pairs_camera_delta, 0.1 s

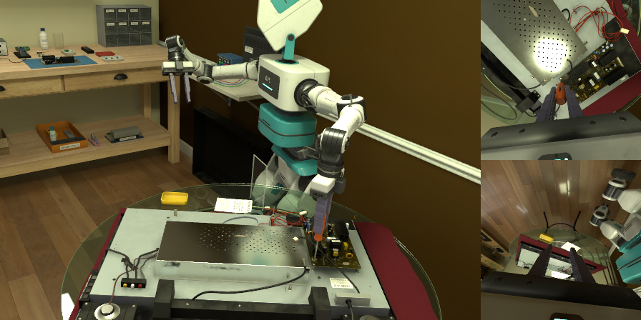R -249 -255 1907, 15 98 -14, 93 -9 35, 46. L 223 185 1250, -7 91 41, 51 -32 80, 23. Base. Camera 888, 6 -91 -42

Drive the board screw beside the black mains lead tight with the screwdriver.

R: position x=+0 y=+1 z=-2 rotation rx=+0.1 ry=-0.1 rz=-0.2 | L: position x=+0 y=+11 z=+4 rotation rx=-1.2 ry=+25.8 rz=+11.4 grip=-22 | base forward=+0 left=+0 turn_left=+0.0
